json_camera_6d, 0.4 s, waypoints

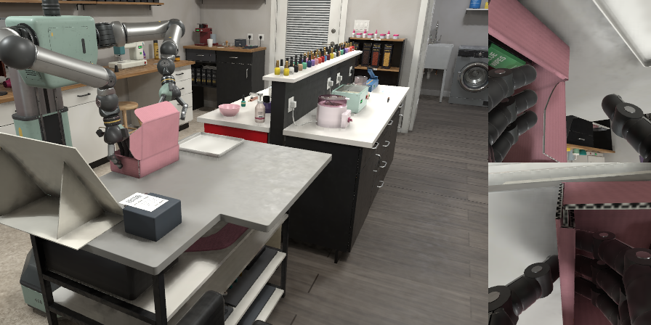R -450 3 1496, 14 95 29, 44 -32 84, 4, tips 0 -13 144, 23 10 146, 0 8 146, -23 7 145. L -295 -189 1687, 18 96 -23, 95 -10 29, 57, tips 0 38 145, 23 -37 146, 0 -36 146, -23 -37 146. Base. Camera 588, 1 -93 -36
{"right": {"position": [-0.450, 0.003, 1.496], "rotation": [-0.885, -0.007, 0.466, 0.443, -0.322, 0.836], "gripper": 0.004, "thumb": [0.000, -0.013, 0.144], "index": [0.023, 0.010, 0.146], "middle": [0.000, 0.008, 0.146], "ring": [-0.023, 0.007, 0.145]}, "left": {"position": [-0.295, -0.189, 1.687], "rotation": [-0.256, 0.275, 0.927, 0.950, -0.104, 0.293], "gripper": 0.057, "thumb": [0.000, 0.038, 0.145], "index": [0.023, -0.037, 0.146], "middle": [0.000, -0.036, 0.146], "ring": [-0.023, -0.037, 0.146]}, "base": [0.000, 0.000, 0.000]}

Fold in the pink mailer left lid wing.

{"right": {"position": [-0.452, 0.008, 1.498], "rotation": [-0.888, -0.010, 0.461, 0.439, -0.320, 0.839], "gripper": 0.000, "thumb": [0.000, 0.008, 0.134], "index": [0.023, -0.002, 0.142], "middle": [0.000, -0.002, 0.142], "ring": [-0.023, -0.002, 0.141]}, "left": {"position": [-0.244, -0.164, 1.653], "rotation": [-0.156, 0.518, 0.841, 0.971, -0.075, 0.226], "gripper": 0.056, "thumb": [0.000, 0.038, 0.145], "index": [0.023, -0.037, 0.146], "middle": [0.000, -0.036, 0.146], "ring": [-0.023, -0.037, 0.147]}, "base": [0.000, 0.000, 0.000]}
